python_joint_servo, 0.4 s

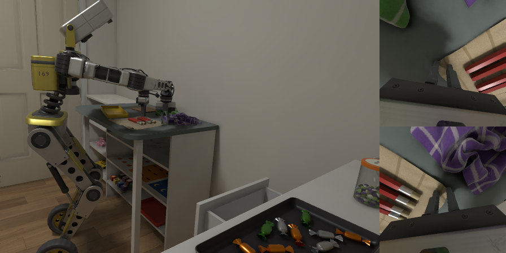R joints 80 14 -90 64 82 -83 -23, 536 -66 813, 0 0 -100, 96 -28 0, 19. L joints 74 36 -85 99 76 -87 42, 441 131 813, 1 0 -100, -36 -93 0, 19. Torso joints 354. Base. Camera 191 -1490 1142, 32 92 -23, 95 -31 7
right.servo_j([1.396, 0.243, -1.574, 1.117, 1.439, -1.453, -0.405])
right.gripper.move(0.019)
left.servo_j([1.290, 0.621, -1.489, 1.732, 1.327, -1.523, 0.740])
left.gripper.move(0.019)
torso.move(0.354)
base.move(0.000, 0.000, 0.000)

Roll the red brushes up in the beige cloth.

right.servo_j([1.392, 0.246, -1.580, 1.137, 1.430, -1.452, -0.384])
right.gripper.move(0.008)
left.servo_j([1.286, 0.610, -1.492, 1.731, 1.322, -1.523, 0.751])
left.gripper.move(0.007)
